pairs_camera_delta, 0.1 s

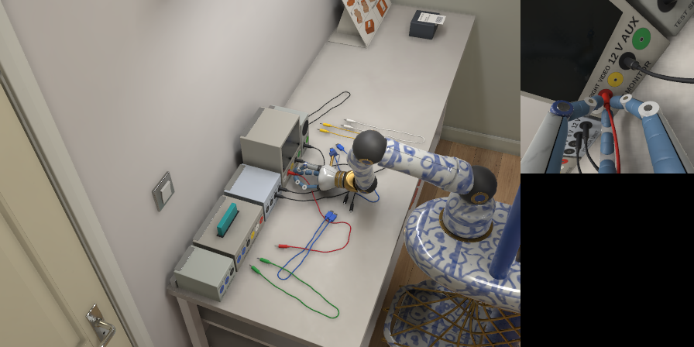R 134 2 1983, -88 -11 46, 24 74 64, 12, tips 0 -15 146, 11 7 145, -12 7 145. Base. Camera 2287, -8 -70 -71

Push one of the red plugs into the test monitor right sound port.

position x=+4 y=+1 z=-2 rotation rx=-2.7 ry=+4.1 rz=-3.8 grip=+15 thumb thumb_x=+0 thumb_y=-6 thumb_z=+1 index index_x=+7 index_y=+4 index_z=+1 middle middle_x=-7 middle_y=+4 middle_z=+2
